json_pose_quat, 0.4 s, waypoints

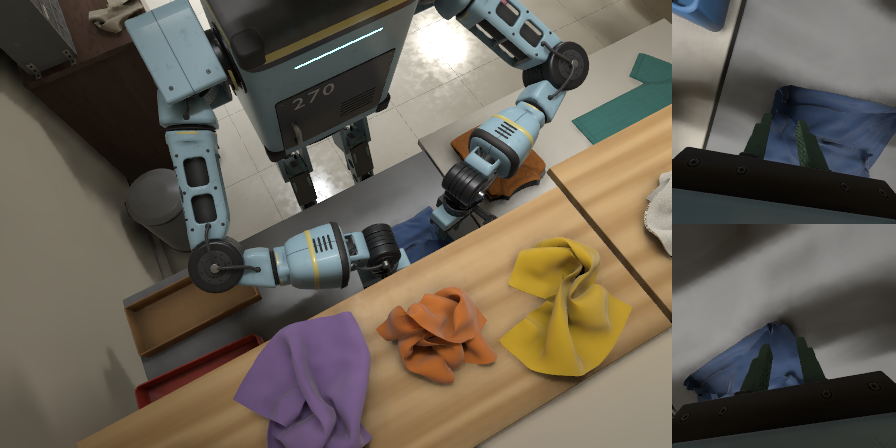R 436 -67 64, 18 3 -98, -17 -98 -6, 32. L 389 141 64, 11 -4 -99, 16 -99 5, 32. Base. Camera 610 -234 1045, -35 13 -93, 47 88 -6
{"right": {"position": [0.436, -0.067, 0.064], "rotation": [0.023, -0.992, 0.087, -0.089], "gripper": 0.032}, "left": {"position": [0.389, 0.141, 0.064], "rotation": [0.023, 0.995, 0.083, 0.055], "gripper": 0.032}, "base": [0.000, 0.000, 0.000]}

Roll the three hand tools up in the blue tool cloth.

{"right": {"position": [0.442, -0.066, 0.062], "rotation": [-0.002, -0.992, 0.003, -0.124]}, "left": {"position": [0.391, 0.139, 0.062], "rotation": [0.003, 0.997, -0.006, 0.083], "gripper": 0.033}}
